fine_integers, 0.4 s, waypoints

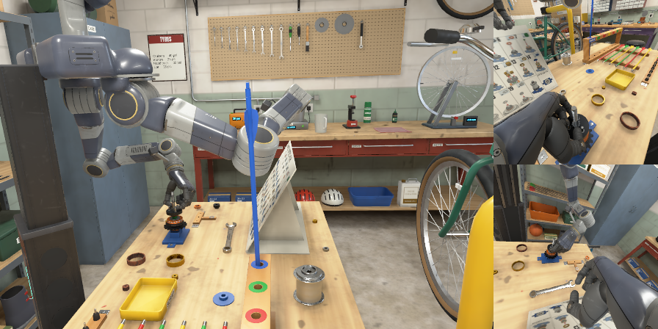R 439 -204 1118, -26 -4 -96, -17 98 0, 4, tips 18 33 106, 18 61 108, 7 44 74, -10 40 66, -21 39 60. L 251 -14 961, -49 -17 -85, -32 95 0, 9, tips 18 -30 106, 18 -65 108, 6 -44 74, -10 -41 66, -22 -40 59. Base. Camera -221 -1005 1393, 60 76 -26, 78 -63 -3
43882,-20410,111777,2509,-28637,311,442,1776,3313,10620,1813,6127,10768,667,4382,7397,-1015,4004,6624,-2133,3896,5967,25118,-1393,96136,4271,-25610,1200,936,1771,-2975,10623,1798,-6462,10763,611,-4358,7410,-987,-4063,6602,-2157,-3955,5921,0,0,0

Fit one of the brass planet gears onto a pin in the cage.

44031,-20528,112013,2405,-28684,324,679,1726,2963,10670,1763,6427,10768,665,4389,7413,-1023,4010,6565,-2100,3893,5970,25118,-1353,96443,4276,-25608,1201,928,1778,-2982,10622,1798,-6482,10800,583,-4380,7378,-993,-4052,6571,-2135,-3954,5890,-5,-5,3
